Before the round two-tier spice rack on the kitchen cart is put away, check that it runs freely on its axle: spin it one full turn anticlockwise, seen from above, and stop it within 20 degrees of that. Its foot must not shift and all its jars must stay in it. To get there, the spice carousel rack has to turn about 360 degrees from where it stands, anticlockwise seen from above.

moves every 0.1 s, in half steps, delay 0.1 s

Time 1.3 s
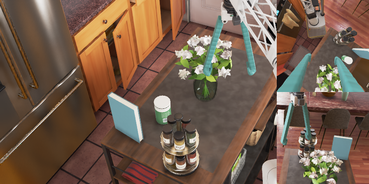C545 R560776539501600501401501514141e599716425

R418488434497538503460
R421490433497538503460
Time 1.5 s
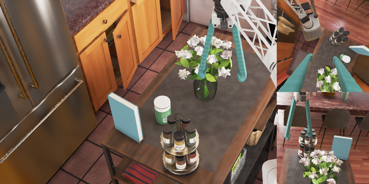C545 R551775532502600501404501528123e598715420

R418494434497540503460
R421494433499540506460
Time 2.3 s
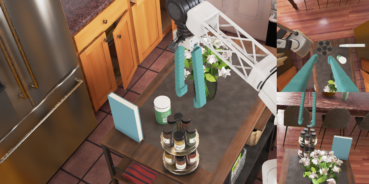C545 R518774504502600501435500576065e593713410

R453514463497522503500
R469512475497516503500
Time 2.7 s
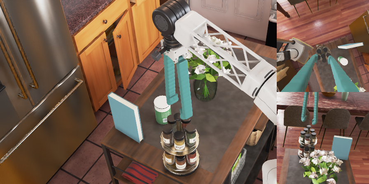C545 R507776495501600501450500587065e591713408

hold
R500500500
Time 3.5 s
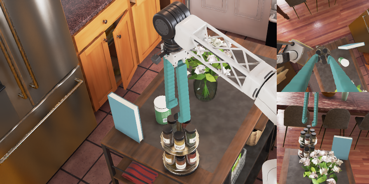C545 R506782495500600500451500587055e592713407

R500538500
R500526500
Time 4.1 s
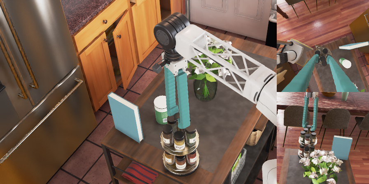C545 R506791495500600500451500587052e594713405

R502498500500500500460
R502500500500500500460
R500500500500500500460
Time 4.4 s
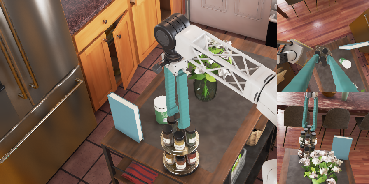C545 R506791495500600500451500587052e594713405

hold
R500500500500500500460
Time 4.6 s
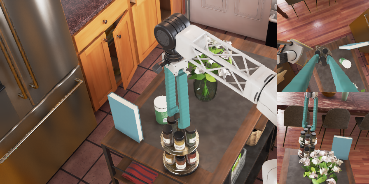C545 R506791495500600500451500587047e594713405

R500500500500500500461
hold
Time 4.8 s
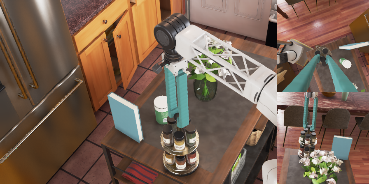C545 R506791495500600500451500587034e594713405

hold
hold
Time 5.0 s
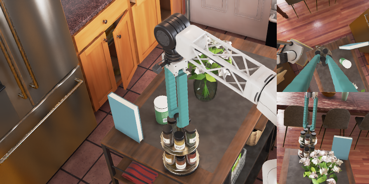C545 R506791495500600500451500587034e594713405

hold
hold
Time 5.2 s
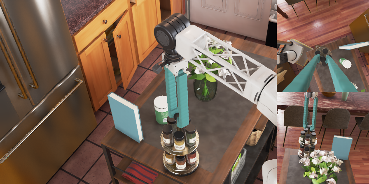C545 R506791495500600500451500587033e594713405

R500500502
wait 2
R500502502500488500500
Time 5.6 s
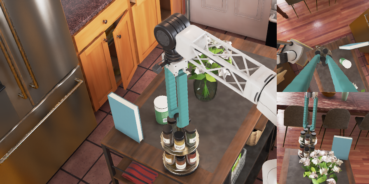C545 R506791495500600500451500587033e594713405

R500504502500474500500
R500506502500458500500
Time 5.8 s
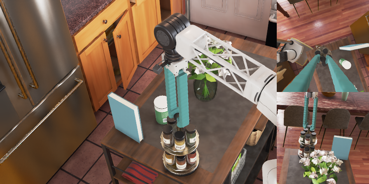C545 R506791495500600500446500584033e594713405

R500506502500444500500
R500506502500430500500
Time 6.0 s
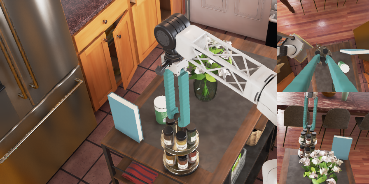C545 R506791495500600500432500573033e594713405

R500506502500420500500
R500506502500416500500
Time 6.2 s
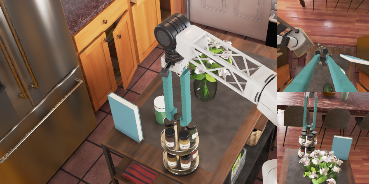C545 R506791495500600500415500553033e594713405

R500506502500416500500
R500506502500416500500
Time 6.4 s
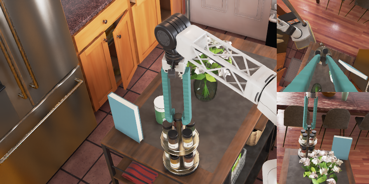C545 R506791495500600500403500524033e594713405

R500506502500416498500
R500506502500416498500
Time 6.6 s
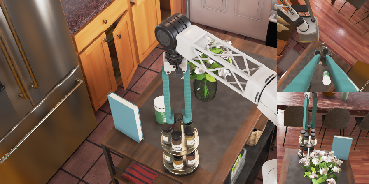C545 R507791495500600500400500493033e595713405

R500506502500416498500
R500506502500416498500
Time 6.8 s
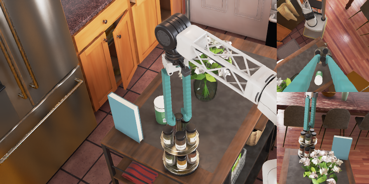C545 R507791495500600500407500463033e595713405

R500506502500416498500
R500506502500416498500
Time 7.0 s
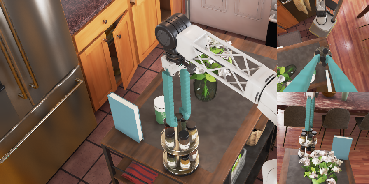C545 R507791495499600500423499436033e595713405

R500506502500416498500
R500504502500416498500
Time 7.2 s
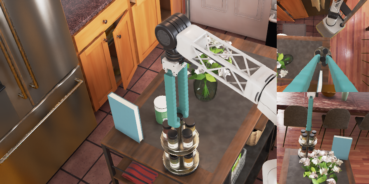C545 R507791495500600500446499416033e595713405

R500504502500416498500
R500504502502416500500
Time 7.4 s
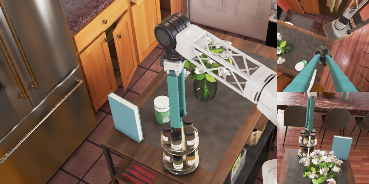C545 R507791495500600499474499403033e594713405

R500504502502416500500
R500504502502416500500
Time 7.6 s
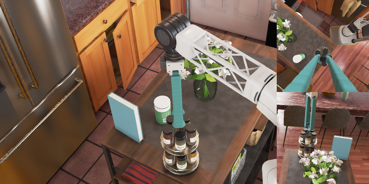C545 R507791495500600499505500400033e594713405

R500504502502416500500
R500504502502416500500
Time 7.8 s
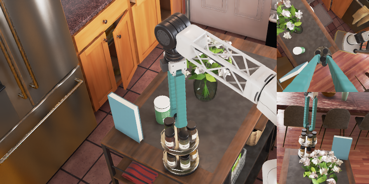C545 R507791495500600500535500406033e594713405

R500504502500418500500
R500504502500418500500
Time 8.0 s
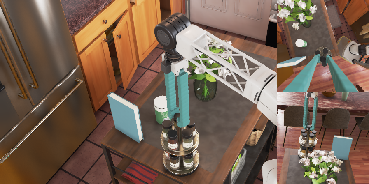C545 R507791495500600500562500422033e594713405

R500504502500416500500
R500504502502416500500
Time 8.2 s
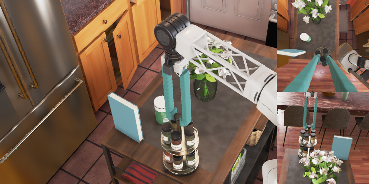C545 R507791495500600500583500444033e594713405

R500504502500416500500
R500504502500416500500
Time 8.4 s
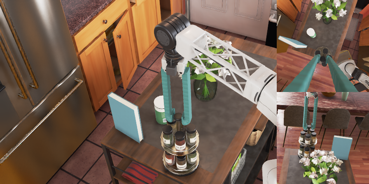C545 R507791495500600500596500472033e594713405

R500504502500418500500
R500504500500426500500
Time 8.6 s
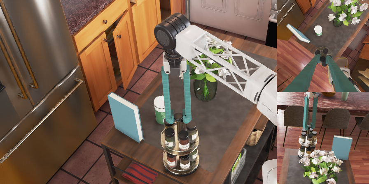C545 R507791495500600500600500503033e594713405

R500504500500436500500
R500504500500450500500
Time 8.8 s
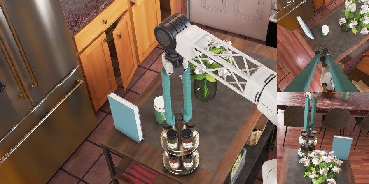C545 R507791495500600500596500529033e594713405

R500504502500466500519
R500504502500482500500
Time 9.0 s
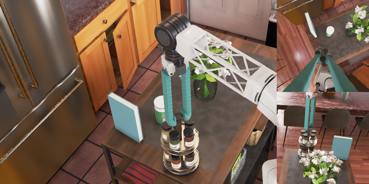C545 R506791495500600500589500545033e594713405

hold
hold
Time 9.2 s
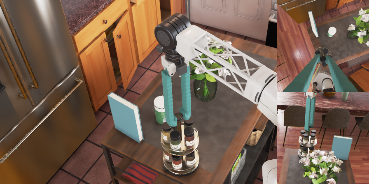C545 R506791495500600500587500550034e595713405

R500502500
hold
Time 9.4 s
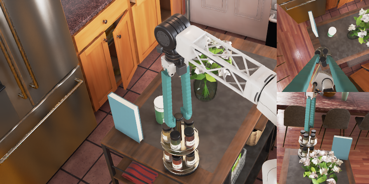C545 R506792495500600500587500549049e594713405

hold
hold
R500496500500512500500
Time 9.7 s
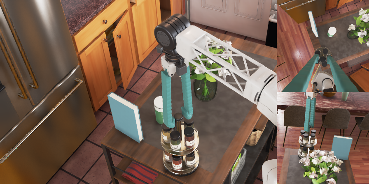C545 R506792495500600500587500549053e594713405

R500494500500526500500
R500496498500544500500
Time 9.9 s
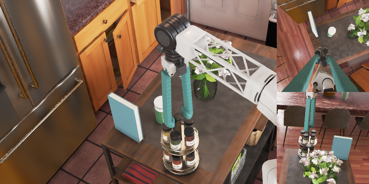C545 R506791495500600500589500546053e594713405

R500498498500558500500
R500500500500570500500
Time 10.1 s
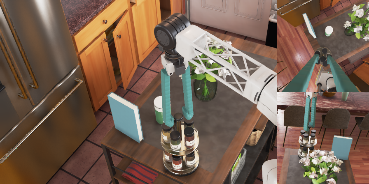C545 R506791495500600500595500533053e594713405

R502500500500578500500
R502500500500582500500
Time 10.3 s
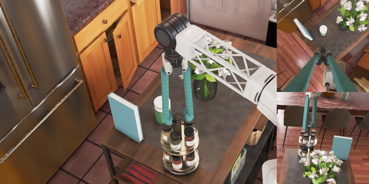C545 R506791495500600500600500508053e594713405

R500500500500582500500
R500500500500582500500
